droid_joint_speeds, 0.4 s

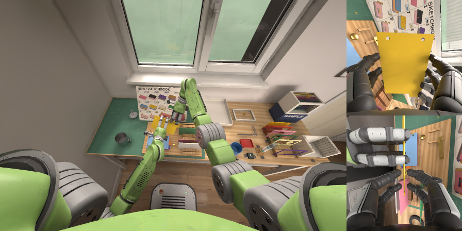R joints -14 26 40 31 142 153 142, 516 16 235, -40 31 -86, 91 0 -42, 10, tips 18 -13 146, 18 13 146, -18 13 146, -18 -13 146. L joints -27 -33 22 109 131 50 10, 499 96 209, 89 -1 -45, 43 -31 85, 102, tips 18 60 147, 18 -58 146, -18 -59 147, -18 59 147. Torso joints 827. Base. Head 2 55. Camera 106 4 883, 58 2 -82, 4 -100 0

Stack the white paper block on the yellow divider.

[0.02, -0.08, 0.16, -0.03, -0.10, 0.08, -0.09, 0.90, 0.000, -0.001, 0.002, 0.000, 0.000, 0.000, 0.000, 0.000, 0.000, 0.000, 0.000, 0.000, 0.05, -0.01, 0.02, 0.00, 0.07, -0.01, -0.08, 0.31, 0.000, 0.000, 0.000, 0.000, 0.000, 0.000, 0.000, 0.000, 0.000, 0.000, 0.000, 0.000, 0.000, 0.000, 0.000, 0.000, 0.00, 0.00]
